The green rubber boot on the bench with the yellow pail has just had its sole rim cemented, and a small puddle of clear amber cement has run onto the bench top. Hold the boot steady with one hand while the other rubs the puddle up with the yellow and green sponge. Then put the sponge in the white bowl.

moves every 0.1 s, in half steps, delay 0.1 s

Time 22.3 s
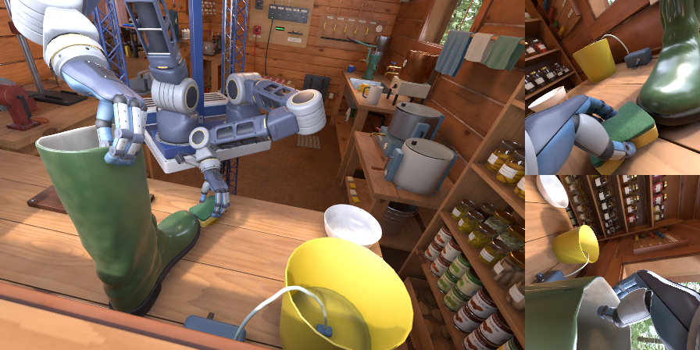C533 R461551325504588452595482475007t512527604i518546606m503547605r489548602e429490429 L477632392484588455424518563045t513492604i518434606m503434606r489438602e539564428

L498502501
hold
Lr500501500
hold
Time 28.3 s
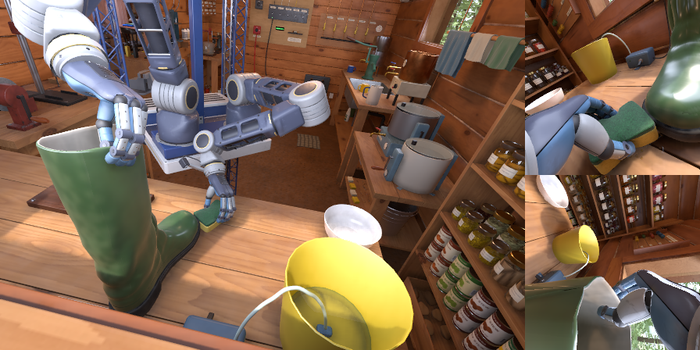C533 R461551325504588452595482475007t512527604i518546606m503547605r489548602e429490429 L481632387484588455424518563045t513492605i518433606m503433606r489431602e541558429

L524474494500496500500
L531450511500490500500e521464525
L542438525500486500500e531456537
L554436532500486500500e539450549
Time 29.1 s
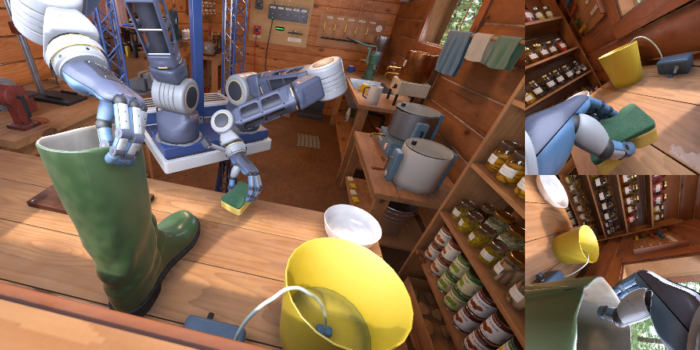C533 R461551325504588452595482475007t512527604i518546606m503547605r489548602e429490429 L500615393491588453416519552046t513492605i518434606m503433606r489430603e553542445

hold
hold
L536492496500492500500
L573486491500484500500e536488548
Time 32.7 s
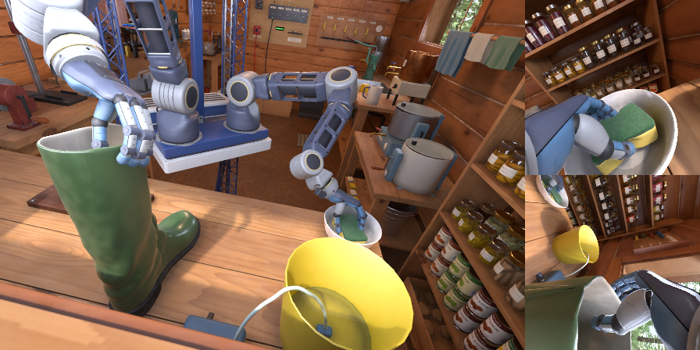C533 R461551325504588452595482474045t512510605i518569605m503567605r489566602e429490429 L577627381520588457402518491046t513492605i518434606m503433606r489430603e571553466

hold
Lt500494500r500500499
Lt500499501i500497500m500497500r500497500
Lt500508501i500489500m500489500r500490500
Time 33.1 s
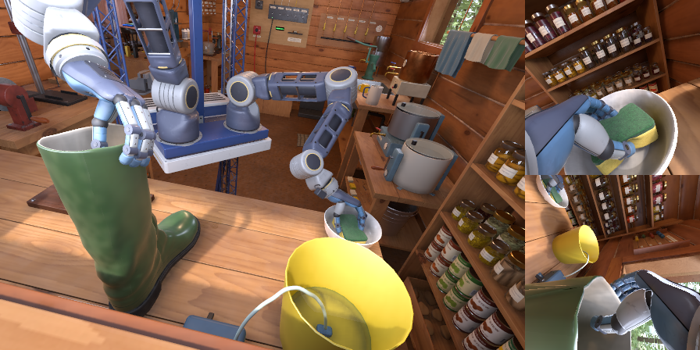C533 R461551325504588452595482474046t513510605i518569605m503568605r489569602e429490429 L577627381520588457402518491046t513492605i518434606m503433606r489430602e571553466

Lt500513500i500483500m500484500r500486500
Lt500511499i500485499m500486499
Lt500507499i500492499
R499494503 L498496504i500499499m500497499
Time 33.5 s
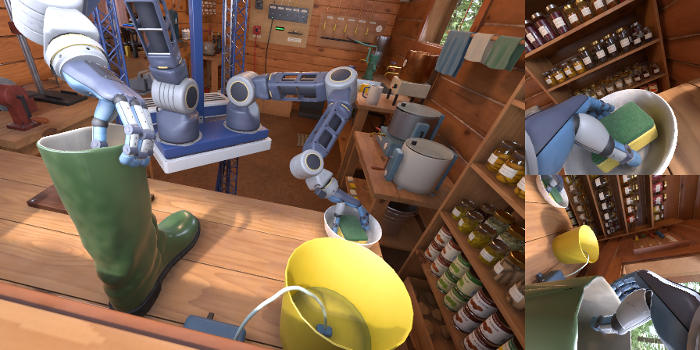C533 R461551325504588452595482474046t513510605i518569605m503568605r489569602e429490429 L577627381520588457402518491076t512505605i518415606m503417606r489416602e571553466

R500474512 L495478508t500501500
R503448522 L493456512
R503428538 L488438518t500499500e497458521
R501424557 L483428525e495450529
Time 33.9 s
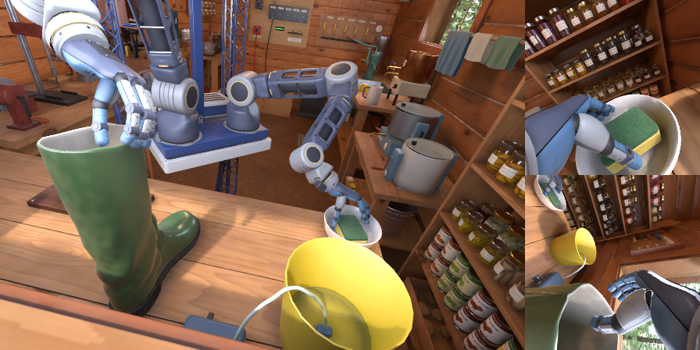C533 R461543328504588452595482474046t513510605i518569605m503568605r489569602e430488432 L576621382520588456402518491077t512507604i518419607m503415605r489415602e571549467

R494440578 L476428537e494446535
R488462591i500499500 L469434544e492448536
R488476584 L466440551e491448537
R492484565 L464446552e491454537
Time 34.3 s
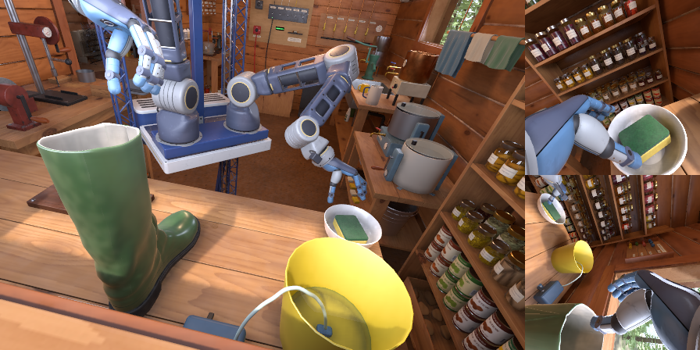C533 R460531347504587452595481474046t513510605i518569605m503568605r489569602e436483454 L569604392520588456402518491076t512506604i518419607m503415605r489415602e569534477

R495492537 L469456544e492462532
L475468535e492472524
L487482520
R498498501 L495492508
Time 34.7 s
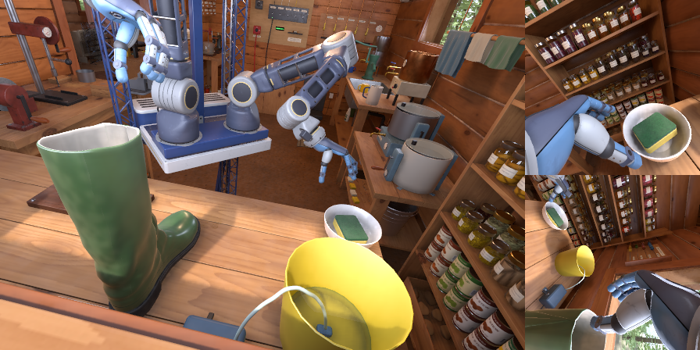C533 R459531351504588452595482474046t513510605i518568605m503568605r489569602e437482458 L564597399520588456402518491076t512506604i518419607m503415605r489415602e568529481

hold
hold
hold
hold
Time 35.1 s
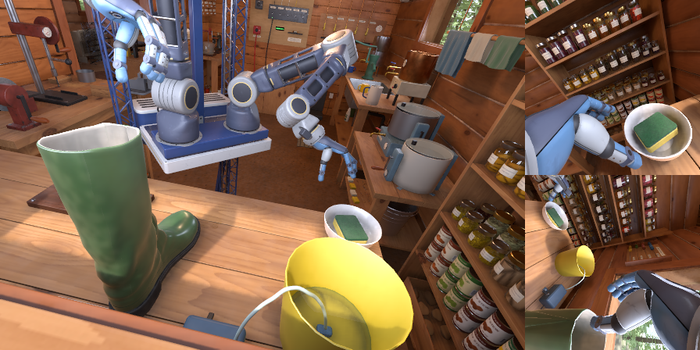C533 R459531351504588452595482475046t513510605i518568605m503568605r489569602e437482458 L564597399520588457402518491076t512506604i518419607m503415605r489415602e568528482

hold
hold
hold
hold
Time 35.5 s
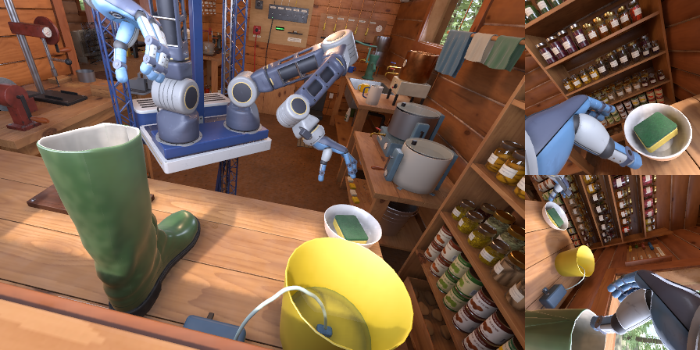C533 R459531351504588452595482475046t513510605i518568605m503568605r489569602e437482458 L564597399520588457402518491076t512506604i518419607m503415605r489415602e568528482

hold
hold
hold
hold
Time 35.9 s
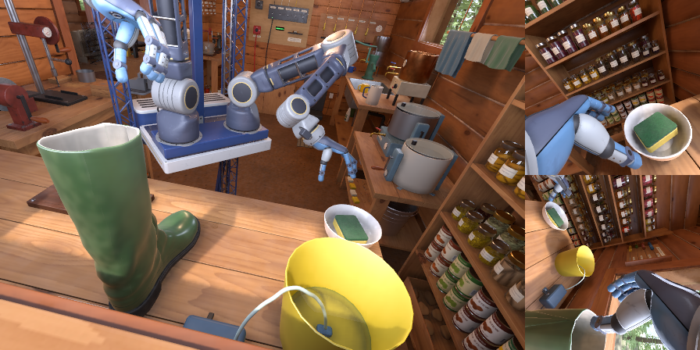C533 R459531351504588452595482475046t513510605i518568605m503568605r489569602e437482458 L564597399520588457402518491076t512506604i518419607m503415605r489415602e568528482

hold
hold
hold
hold
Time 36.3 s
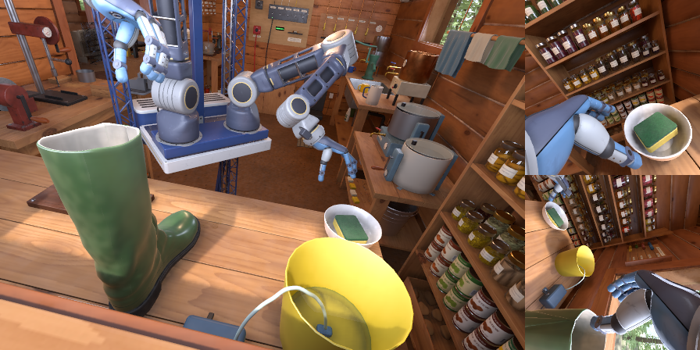C533 R459531351504588452595482475046t513510605i518568605m503568605r489569602e437482458 L564597399520588457402518491076t512506604i518419607m503415605r489415602e568528482

done
